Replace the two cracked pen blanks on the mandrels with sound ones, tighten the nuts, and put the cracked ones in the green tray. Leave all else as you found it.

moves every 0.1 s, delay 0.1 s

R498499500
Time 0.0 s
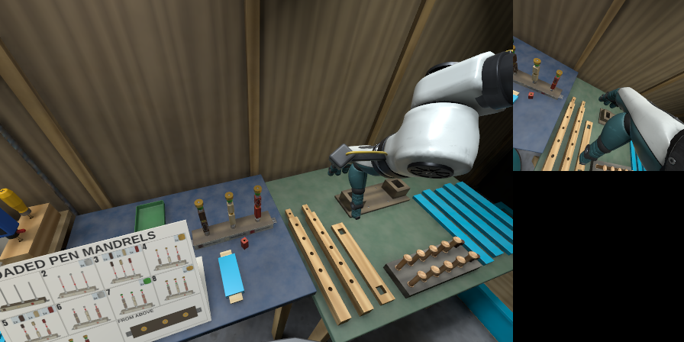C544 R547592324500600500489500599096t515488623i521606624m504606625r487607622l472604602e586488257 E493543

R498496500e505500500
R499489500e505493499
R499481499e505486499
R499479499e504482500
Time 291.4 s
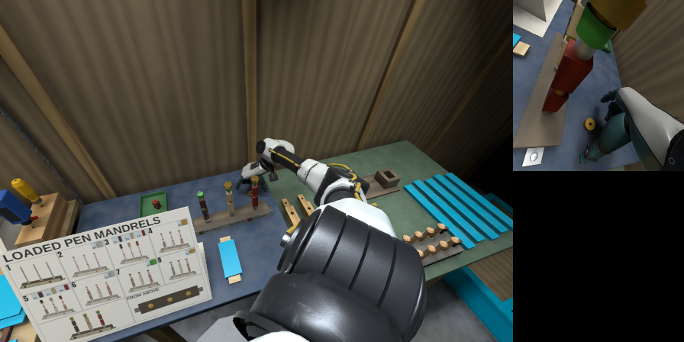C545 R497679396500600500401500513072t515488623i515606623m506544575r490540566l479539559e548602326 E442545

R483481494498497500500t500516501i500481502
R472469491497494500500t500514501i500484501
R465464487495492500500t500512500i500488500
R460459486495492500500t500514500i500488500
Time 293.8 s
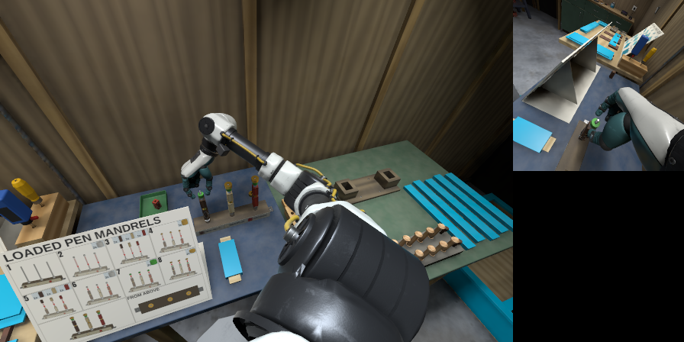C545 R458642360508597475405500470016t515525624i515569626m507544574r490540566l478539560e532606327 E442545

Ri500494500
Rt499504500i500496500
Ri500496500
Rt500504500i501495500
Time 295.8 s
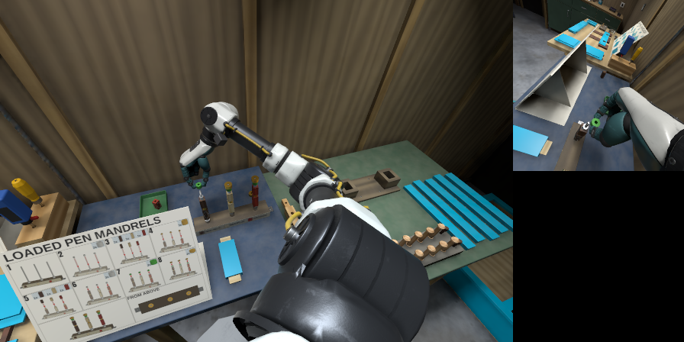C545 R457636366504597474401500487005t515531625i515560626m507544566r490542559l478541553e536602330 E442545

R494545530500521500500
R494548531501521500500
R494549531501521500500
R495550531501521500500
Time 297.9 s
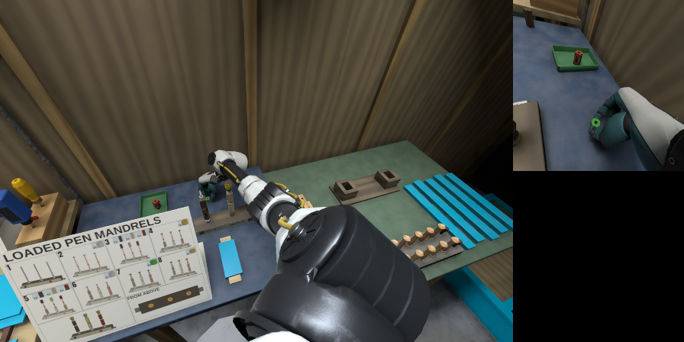C545 R453686390488597477411500546005t515531625i515560626m507544566r490542559l478541553e511612323 E442545

hold
Rt500503499i500497499
Rt499500500i500499500
Rt500498500i500502500
Rt500496500i499504500
Rt501493499i500509499m500500502r500500502l500500501
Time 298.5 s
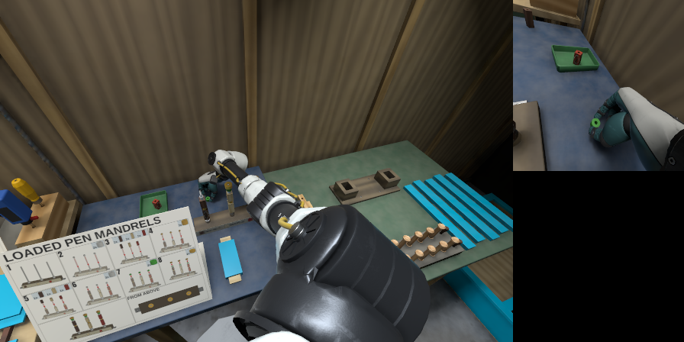C545 R453686390488597477411500546007t515530625i515561626m507544566r490542559l478541553e511612323 E442545

Rt500495500i499507500m500499503r500498503l500500502
Rt500499500i500504500m500498504r500498504
Rm500499504r500498503l500500502
R500491498500499500500r500500502
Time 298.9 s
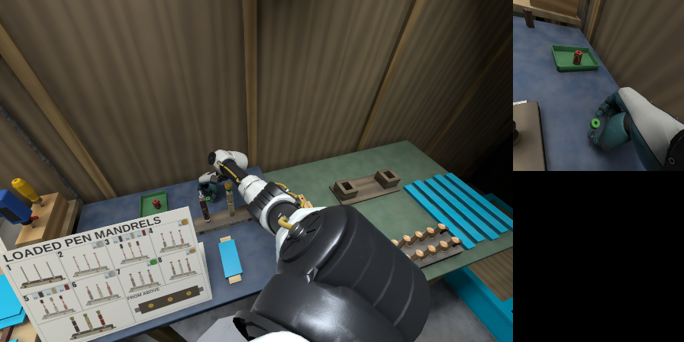C545 R453686390488597477411500546016t515525625i515569626m507542570r490540562l478540555e511612323 E442545

R500480497500498500500i500499500r500500502l500500502
R502467493500494500500m499501502r500500502
R503456486500488500500r500500502l500500502
R504449478500483500500
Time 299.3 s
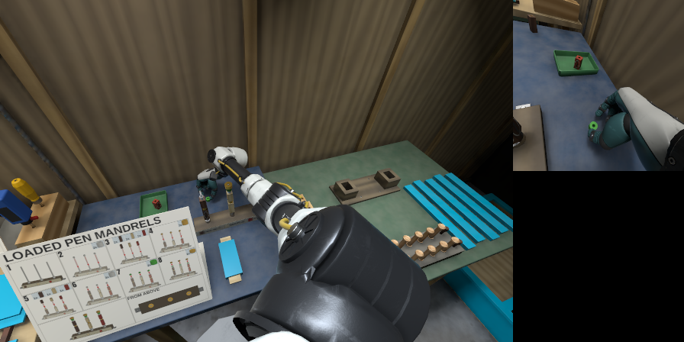C545 R453678389489597476409500541015t515526624i515568626m506543573r490540565l478540557e518612323 E442545

R504448473500481500500m500501501l501499502
R505449470500480500500
R504449469499481500500
R505449468499480500500
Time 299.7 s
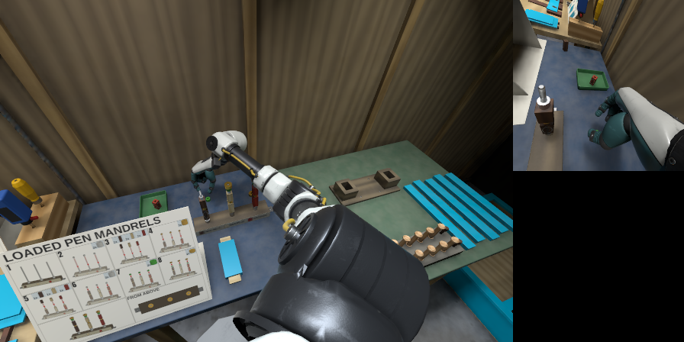C545 R454660380495597476402500520015t515526624i515568626m506544574r490540566l479540560e527611324 E442545

R505449468499481500500
R505452468499480500500
R504457469499480500500
R503469474499481500500
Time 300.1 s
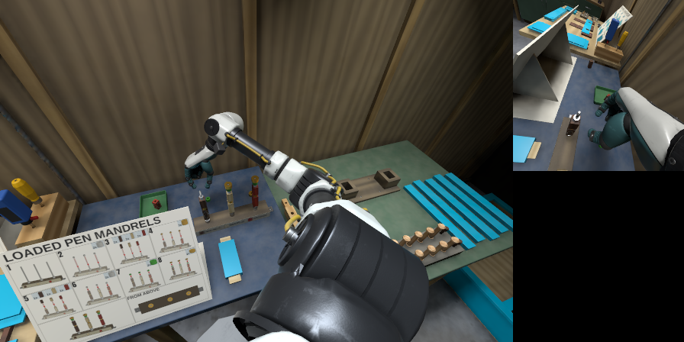C545 R457639367502597475400500491015t515526624i515568626m506544574r490540566l479539560e537603329 E442545

R502488481499483500500
R501507488499487500500
R500521494
R500525498
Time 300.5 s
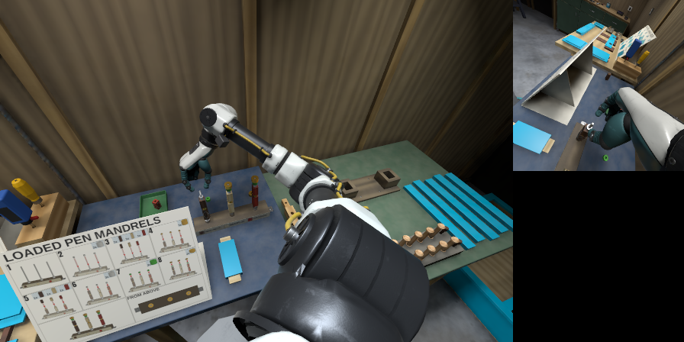C545 R458637360507597476405500470015t515526624i515568626m506544574r490540566l479539560e534604329 E442545

R500523499
R500514498
hold
hold
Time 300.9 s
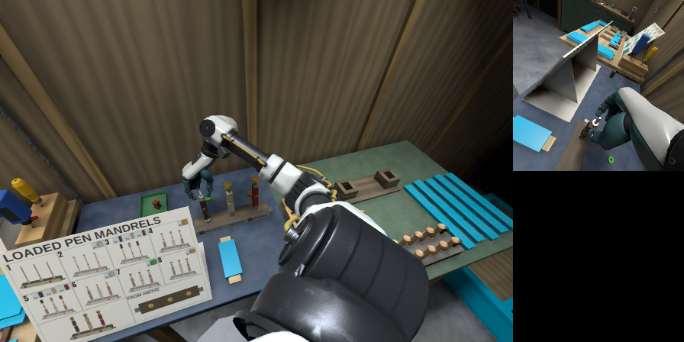C545 R458645360508597475405500470015t515526624i515568626m506544574r490540566l479539560e533607326 E442545

R500498499
hold
R500499499
hold
R499499499
R499499499
hold
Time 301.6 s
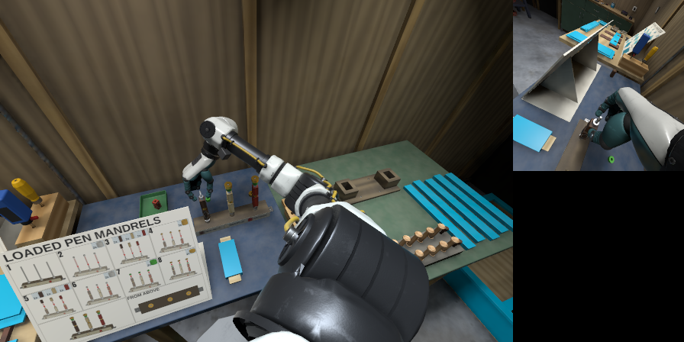C545 R458645360508597475405500470015t515526624i515568626m506544574r490540566l479539560e533607326 E442545

hold
Rt500505500i500493500
hold
Rt500505500i501492499
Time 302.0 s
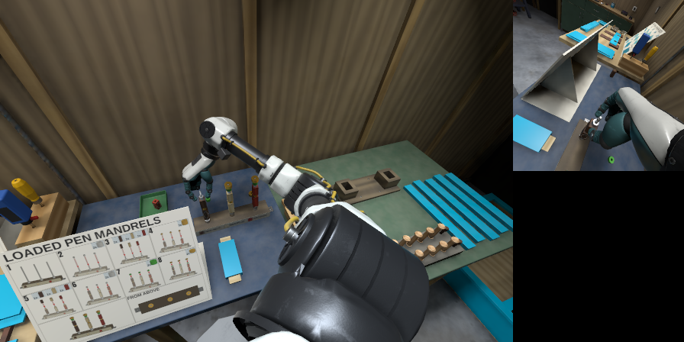C545 R458645360508597475405500470011t515528625i515565626m506544574r490540566l479539560e532607326 E442545

Rt500504500i501492500
Rt500504500i501494500
Rt500505500i501494500
Rt500501500
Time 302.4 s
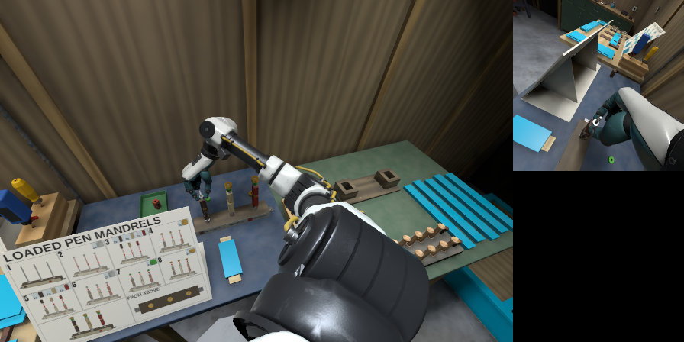C545 R458645360508597475405500470003t515533625i516558627m506544574r490540566l479539560e532607326 E442545

Rt500504498i501493497m500500498r500501498l500500499
Rm500500497r500500497l500500497
Rm500500497r500500497
Ri500494498m500500497r500500497l500500498
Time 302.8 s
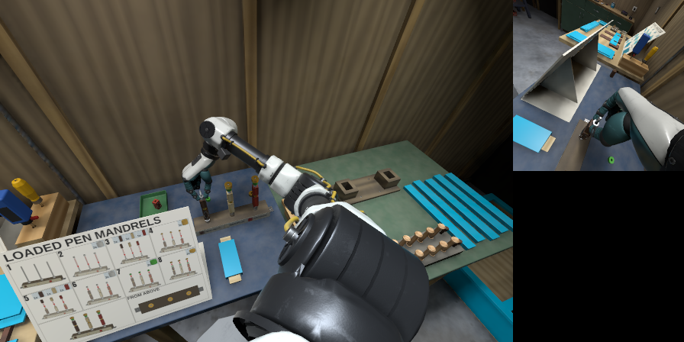C545 R458645360508597475405500470002t515533624i516556626m506544572r490540564l479540558e532607326 E442545

Rm500500497r500501498l500500498
hold
hold
R500491499
R500482499
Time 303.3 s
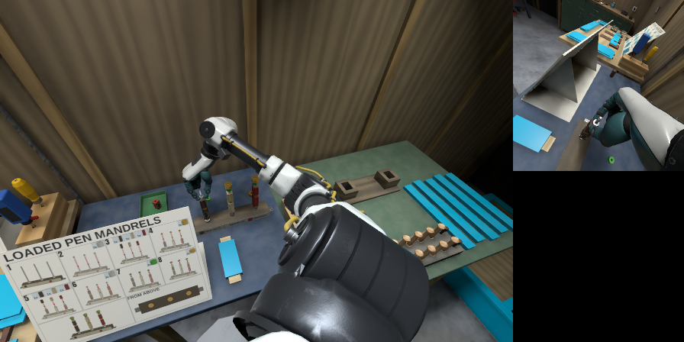C545 R458645360508597475405500470002t516533624i516557626m506544569r490541561l478540555e533607327 E442545

R500477499
R501476499
R502476498500498500500
R504477496500495500500
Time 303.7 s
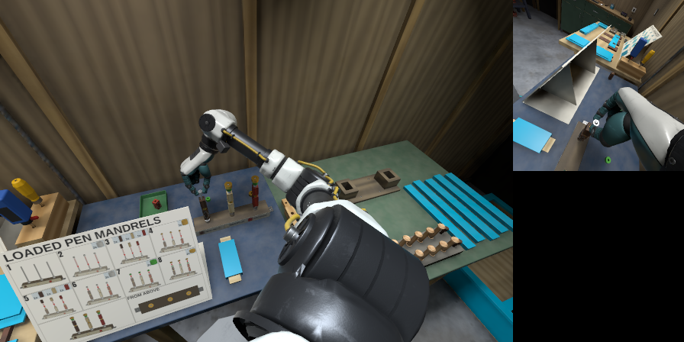C545 R458638360508597476405500470002t515533624i516557626m506544569r490541561l478540555e534604328 E442545

R513487490500489500500
R523500483500483500500t500502500r500500499l501501499
R532515478499481499500i500499500
R536524475499480499500t500501501i500500501m500500506r500499505l500499505
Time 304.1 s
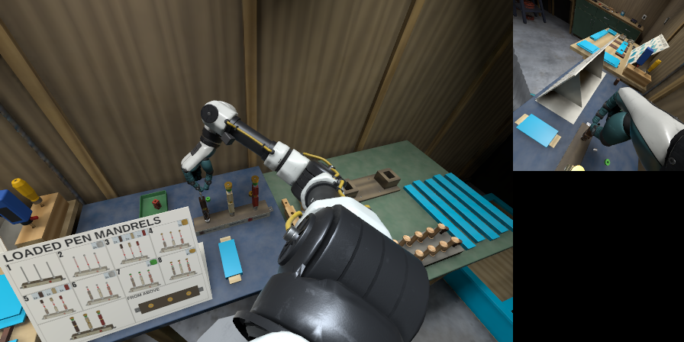C545 R463634357511597477410500457000t515536623i517551624m506544568r490541561l479540555e538601330 E442545

R539530473500480500500t500502501l500499505
R539531473500481500500t500503501
R540532473500481500500t500504500m500500501
R533526478499484500500t500505500
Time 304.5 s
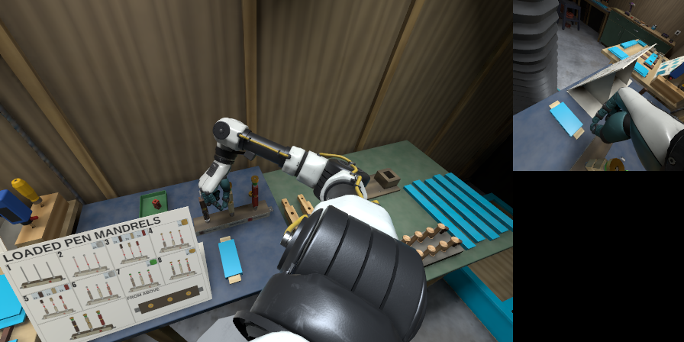C545 R477645347517597481424500435000t515538624i517551625m506544574r490540566l479539559e550597328 E442545

R518513487t500504499i500497499
Rt500505498i501495498m500500497r500501498l500500498
Rr500500497
R499498499500500500500i501495499m500500497
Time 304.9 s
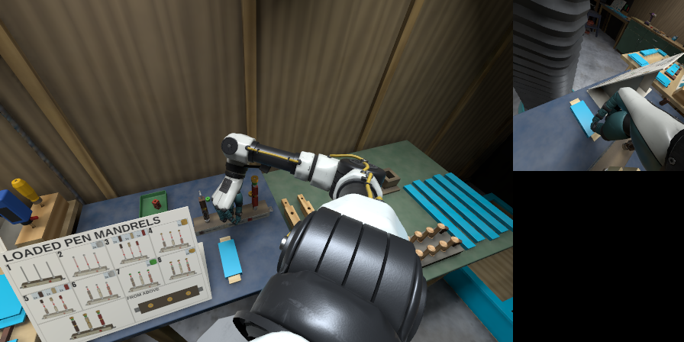C545 R486652342519597483434500425000t515540624i517552625m506544573r490540565l479539559e555595327 E442545

R499491500500503500500t500502499i500498500m500500499
R498481500500507499500t500495500i499506500m500500501r500500501l501500501
R493471503500513499500t500489500i498513500m500500503r500500502l500500502
R486467505500517499500t500488500i498515500m500500503
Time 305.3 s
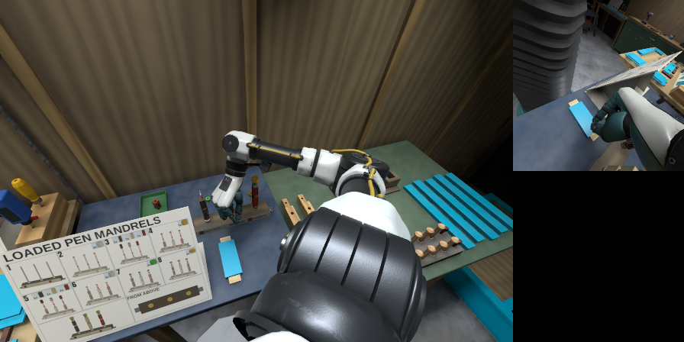C545 R486647342519596482430500429000t515537624i516553625m506544572r490540564l479539558e558587330 E442545

R477469509500519499500r500500502l500500501
R469476511499519498500
R462485516499519498500
R457492520499520499500
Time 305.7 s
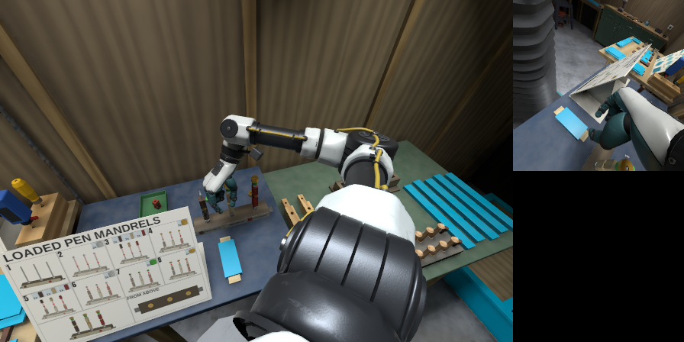C545 R478638345516596478416501446013t515527624i515566626m506544574r490540566l479539560e557583332 E442545

R457497525500520499500
R460499529500519498500
R467500535500519498500
R473502540500519498500
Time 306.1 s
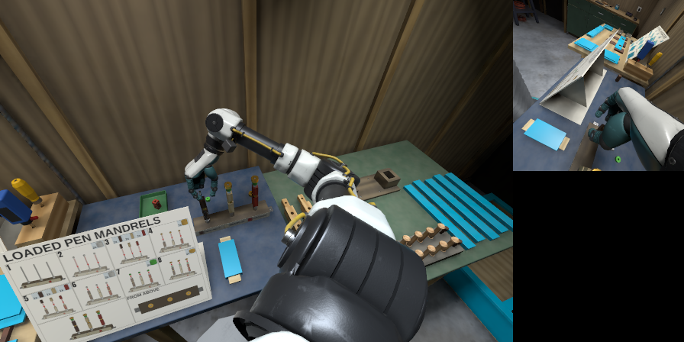C545 R460636356511595472404503473014t515527624i515566626m506544574r490540566l479539560e536603329 E442545

R479506542500519499500
R483510542500519499500
R488516537500520499500
R492523530500520499500
